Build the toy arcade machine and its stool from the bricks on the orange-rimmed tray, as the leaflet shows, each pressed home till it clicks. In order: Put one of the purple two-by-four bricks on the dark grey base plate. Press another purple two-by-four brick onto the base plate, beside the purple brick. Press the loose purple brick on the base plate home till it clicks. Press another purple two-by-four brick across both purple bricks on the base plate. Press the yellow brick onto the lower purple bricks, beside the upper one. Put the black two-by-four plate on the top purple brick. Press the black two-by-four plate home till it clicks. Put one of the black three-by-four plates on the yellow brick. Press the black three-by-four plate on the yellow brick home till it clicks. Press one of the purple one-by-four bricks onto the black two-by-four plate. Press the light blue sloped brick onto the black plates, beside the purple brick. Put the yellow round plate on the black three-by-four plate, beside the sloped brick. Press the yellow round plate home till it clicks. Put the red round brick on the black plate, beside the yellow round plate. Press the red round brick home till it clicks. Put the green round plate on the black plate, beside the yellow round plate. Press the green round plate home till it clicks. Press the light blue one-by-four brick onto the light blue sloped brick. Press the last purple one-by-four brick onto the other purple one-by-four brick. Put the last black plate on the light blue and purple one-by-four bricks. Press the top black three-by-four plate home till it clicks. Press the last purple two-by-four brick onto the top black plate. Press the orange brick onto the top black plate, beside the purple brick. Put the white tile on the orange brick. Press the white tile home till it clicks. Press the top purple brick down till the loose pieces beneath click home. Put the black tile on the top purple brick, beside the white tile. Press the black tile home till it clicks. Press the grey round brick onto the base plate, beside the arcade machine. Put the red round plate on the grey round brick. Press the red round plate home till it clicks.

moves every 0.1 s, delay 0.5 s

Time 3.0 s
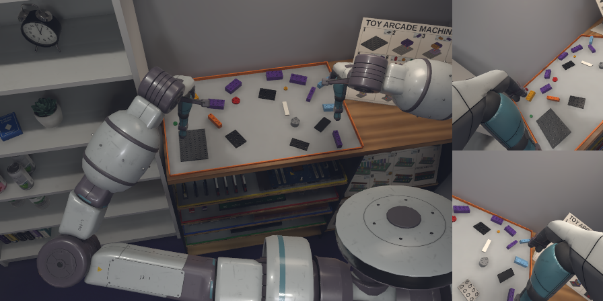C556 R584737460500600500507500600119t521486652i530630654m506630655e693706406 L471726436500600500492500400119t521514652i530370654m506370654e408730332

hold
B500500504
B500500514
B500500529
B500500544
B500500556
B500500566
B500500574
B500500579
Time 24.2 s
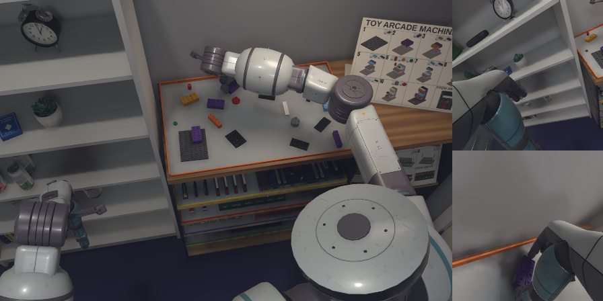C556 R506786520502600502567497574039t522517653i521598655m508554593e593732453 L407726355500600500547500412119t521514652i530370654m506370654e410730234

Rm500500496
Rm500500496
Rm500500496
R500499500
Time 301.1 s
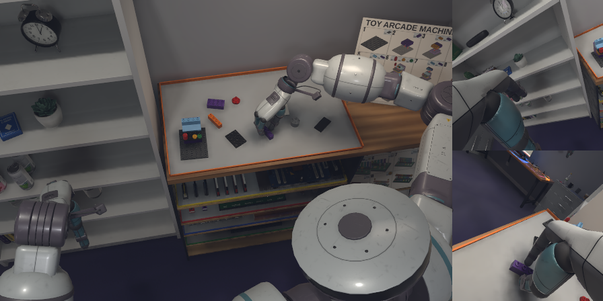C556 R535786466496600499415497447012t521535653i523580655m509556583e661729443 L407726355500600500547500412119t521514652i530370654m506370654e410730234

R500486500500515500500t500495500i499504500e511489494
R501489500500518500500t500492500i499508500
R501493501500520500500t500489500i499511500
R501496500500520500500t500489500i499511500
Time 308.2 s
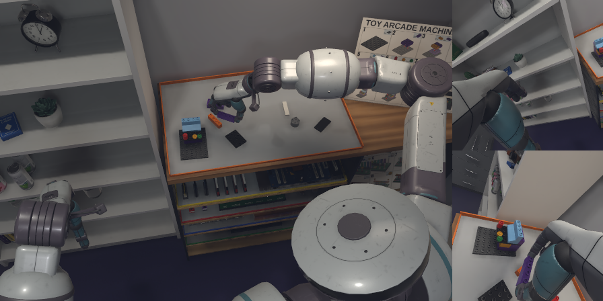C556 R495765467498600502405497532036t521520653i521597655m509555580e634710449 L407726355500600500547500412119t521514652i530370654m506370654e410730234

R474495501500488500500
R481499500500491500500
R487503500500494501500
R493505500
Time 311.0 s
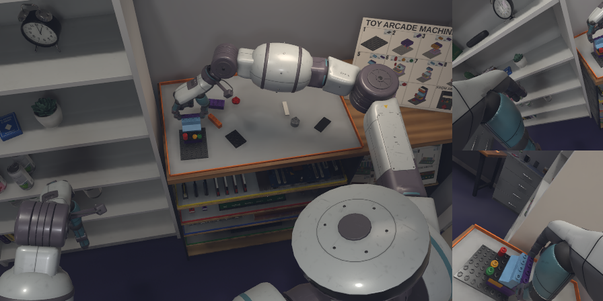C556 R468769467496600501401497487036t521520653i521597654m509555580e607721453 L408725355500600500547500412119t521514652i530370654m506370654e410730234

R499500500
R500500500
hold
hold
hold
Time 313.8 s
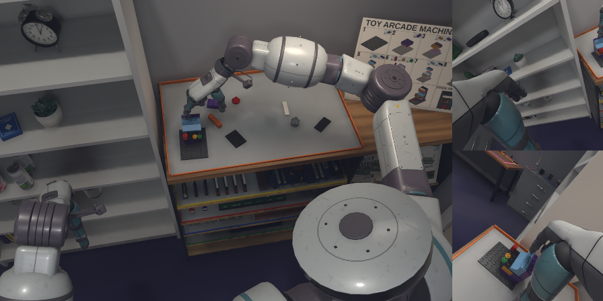C556 R485763464496600501406496465065t521499653i521614655m509555592e619723453 L408726355500600500547500412119t521514652i530370654m506370654e410730234

R517515497499492499500t503511483i502496492
R510512498499495499500t501506487i501497493
R504507500t500504491i500499497
R501503500t499503499i500496498
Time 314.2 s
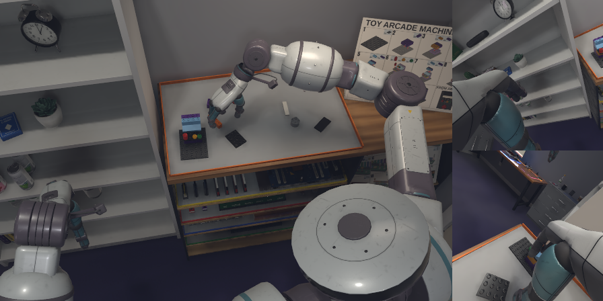C556 R501769461496600499417496445044t522512652i522598647m509555592e631729452 L408726355500600500547500412119t521514652i530370654m506370654e410730234

Rt500500499i500500499
Rt500502501i500497499
Rt501500498i500501500
R500504499
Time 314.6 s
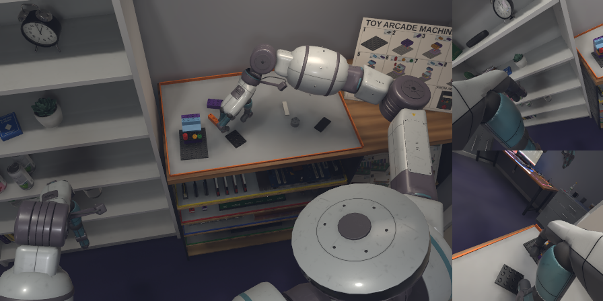C556 R506774460496600498421496439030t524523635i524592635m509555592e634732452 L407726355500600500547500412119t521514652i530370654m506370654e410730234

R501512498
R502521497
R503527497e507510499
R502528497e506510499
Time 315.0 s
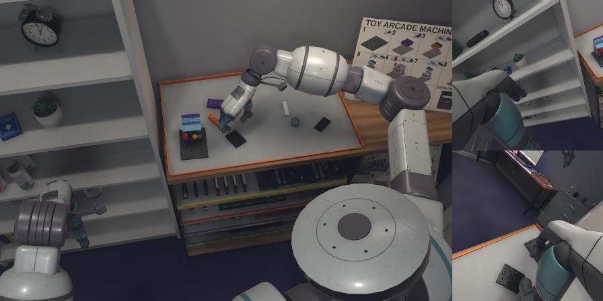C556 R506774460497600498421496439027t524525635i525590635m509555592e634732452 L407726355500600500547500412119t521514652i530370654m506370654e410730234

R502526498e505510499
R501522499e501510500
R501518500e501507500
R500514500
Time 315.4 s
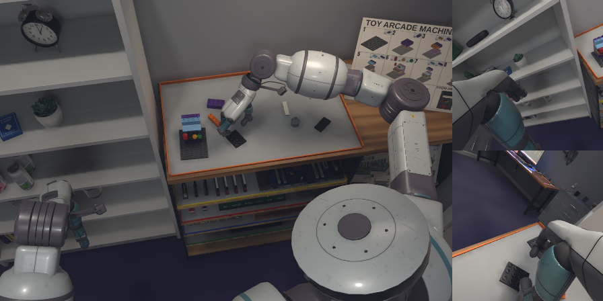C556 R507781459497600498421496439028t524524633i525592635m509555592e635736452 L407726355500600500547500412119t521514652i530370654m506370654e410730234

R500509500
R500506500
hold
hold
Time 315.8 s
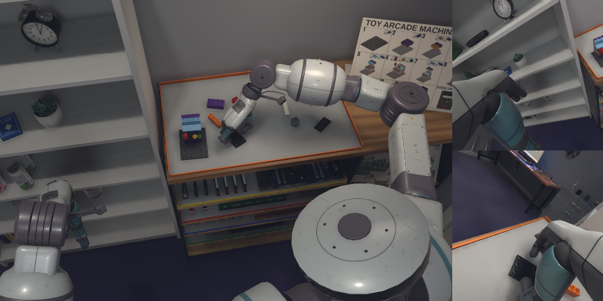C556 R507790459497600498421496439028t524524633i525592635m509555592e636739452 L407726355500600500547500412119t521514652i530370654m506370654e410730234

R500500500
R500498500t500501500i500498500
Rt500504500i501495500
hold
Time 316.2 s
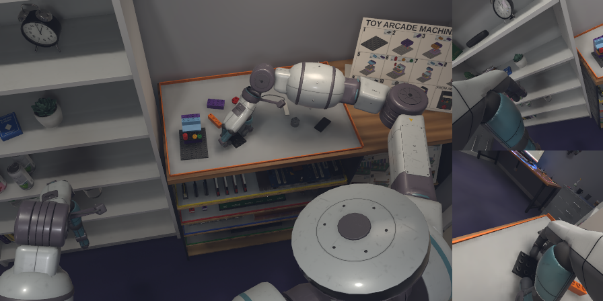C556 R507793459497600498421496439028t524524633i525592635m509555592e636740452 L408726355500600500547500412119t521514652i530370654m506370654e410730234

Rt500505500i501495500
Rt500501500i500499500
R500500500t500503499i500497499m500500498
Rt500504498i500496498m500499496
Rt501505498i501495498
Ri501494498m500500496
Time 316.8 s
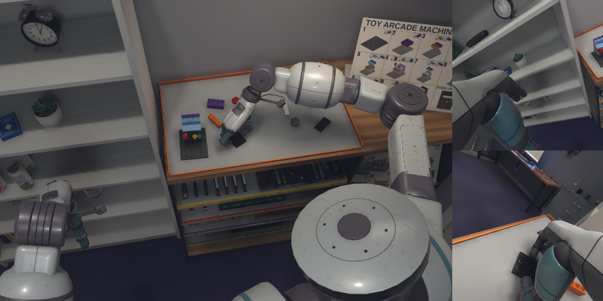C556 R507792459497600498421496439024t524527634i525588636m509555592e636740452 L407726355500600500547500412119t521514652i530370654m506370654e410730234

Rt500506499i501493498m500500496
Rm500500496
hold
Rt500506498m500500496
hold
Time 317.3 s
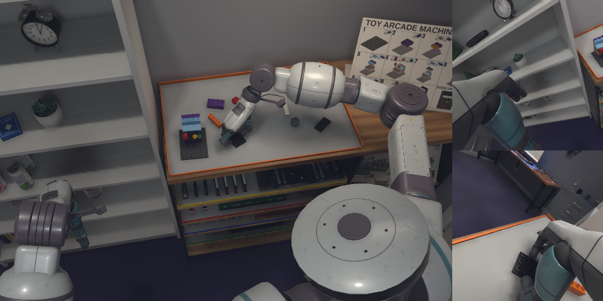C556 R507792459497600498421496439024t525527633i525589635m509554588e636740452 L407726355500600500547500412119t521514652i530370654m506370654e410730234

R500496500m500500496
R500488500
R499481497500503500500m500501498
R498479492500509500500
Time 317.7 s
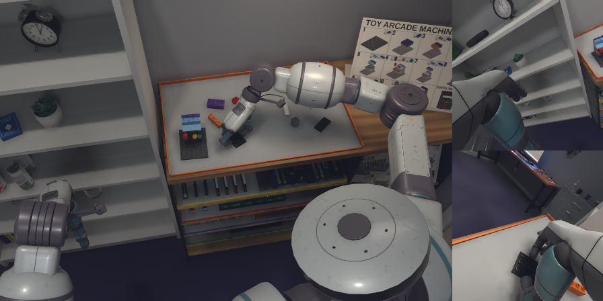C556 R507792459497600498421496439024t524527634i525588635m509554584e636740452 L407726355500600500547500412119t521514652i530370654m506370654e410730234

R498482487500515500500e514484497
R499486484500519501500e517483496
R498488482500520501500e519482495
R498491481500521501500
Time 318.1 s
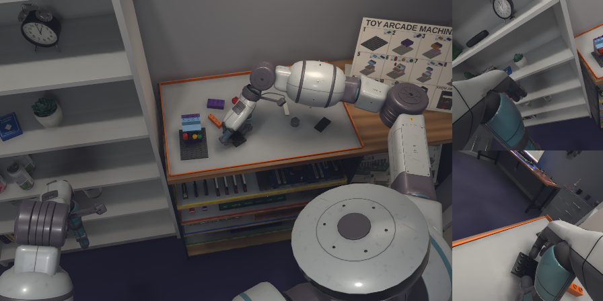C556 R507788458497600498420496440024t524527634i525588635m509554580e636739452 L407726355500600500547500412119t521514652i530370654m506370654e410730234

R497491482500521500500
R497492482500521500500
R497491482500520501500
R497491481500520501500e507480496
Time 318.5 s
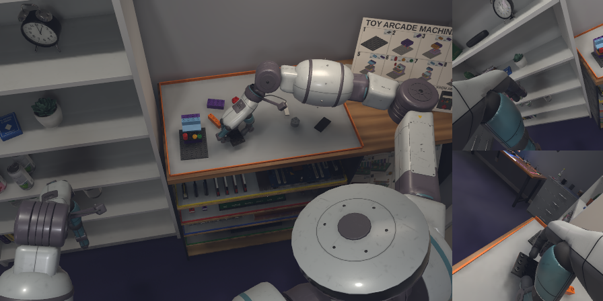C556 R506782453496600499408496460024t524527634i525588635m509555579e642732450 L408726355500600500547500412119t521514652i530370654m506370654e410730234

R497492482500521501500
R496491482500521500500
R495493485500521500500
R493491489501521500500
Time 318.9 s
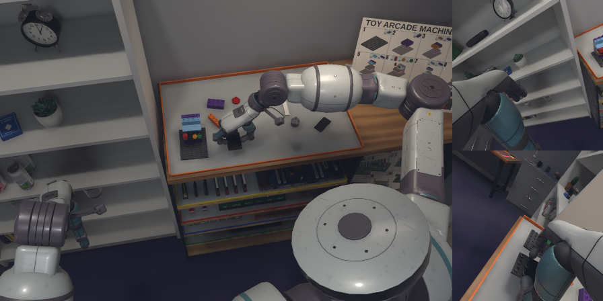C556 R505778445496600500401496488024t524527634i525588635m509555579e646726449 L407726355500600500547500412119t521514652i530370654m506370654e410730234

R491492493500521500500e485485501
R489492497500521500500e480483501
R486492502500521500500
R483491507501521500500
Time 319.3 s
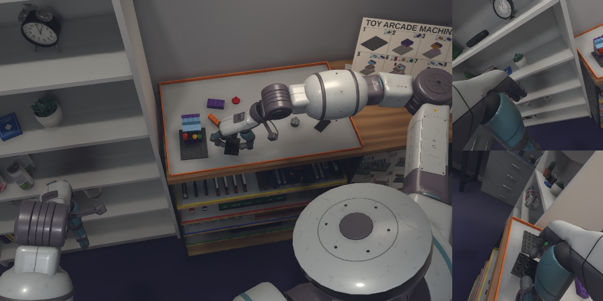C556 R503775439496600501402496517024t524527634i525588635m509555579e646718448 L407726355500600500547500412119t521514652i530370654m506370654e410730234

R481491512501521500500
R479492516501521500500
R477492518500521500500e465487501
R476492520500521500500e463487500
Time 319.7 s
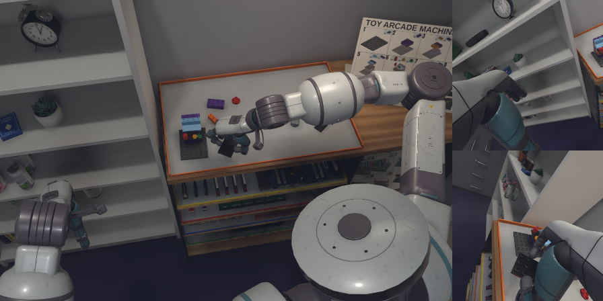C556 R499772437496600502411496545024t524527634i525588635m509555579e639713449 L408726355500600500547500412119t521514652i530370654m506370654e410730234

R476492521501521500500e462488499
R476493521501521500500e461490498
R476493521501521499500e459488496
R476492522501521499500
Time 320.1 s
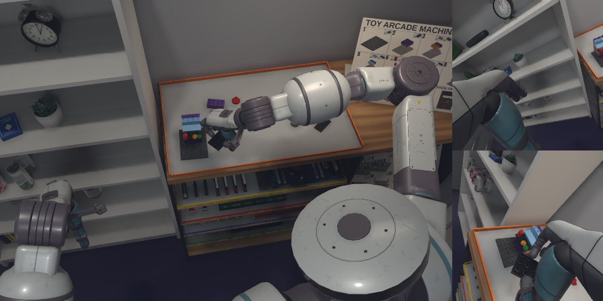C556 R491769443497600502428496569024t524527634i525588635m509555579e626709450 L408726355500600500547500412119t521514652i530370654m506370654e410730234

R476493521501520500500
R477494520501519500500
R480497518501518500500
R483499515501515499500e469495493
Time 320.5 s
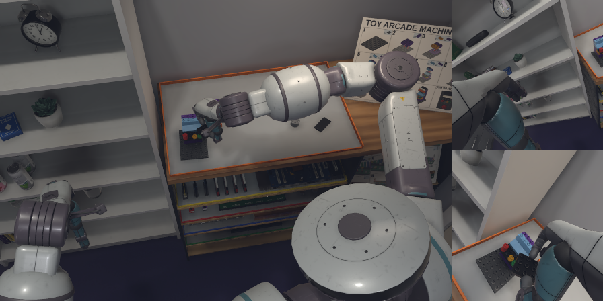C556 R482766452497600503451496587024t524527634i525588635m509555579e611704449 L408726355500600500547500412119t521514652i530370654m506370654e410730234

R487503511501511499500
R491505508501507500500
R495507505500505500500
hold
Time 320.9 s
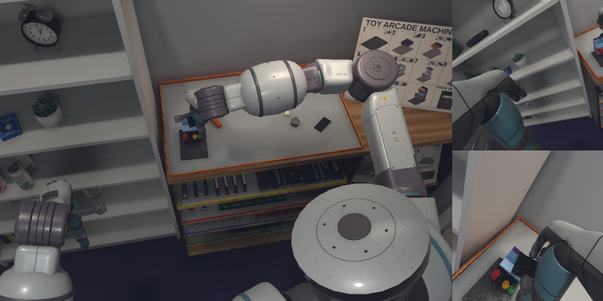C556 R473763460498600504476496597024t524527634i525588635m509555579e596702448 L407726355500600500547500412119t521514652i530370654m506370654e410730234

hold
hold
hold
R500502499500499502500
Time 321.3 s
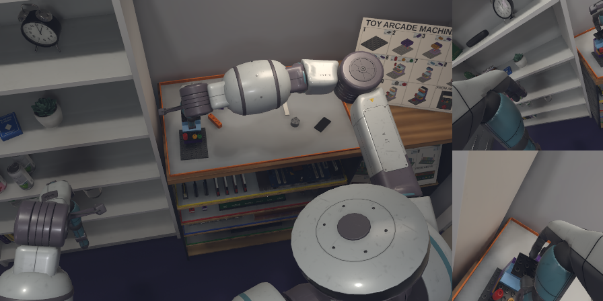C556 R469765464499600504488496599024t524527634i525588635m509555579e588702446 L407726355500600500547500412119t521514652i530370654m506370654e410730234

R501504499500499505500
R501505499500499506500
R501504499500499505500
R500504499499498504500
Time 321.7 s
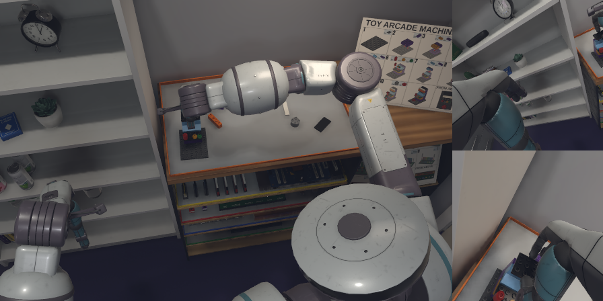C556 R469765464500600504489496599024t524527634i525588635m509555579e588703446 L407726355500600500547500412119t521514652i530370654m506370654e410730234

R500504499499499504500
R500504499499499503500
R500503499
R500503500500500501500
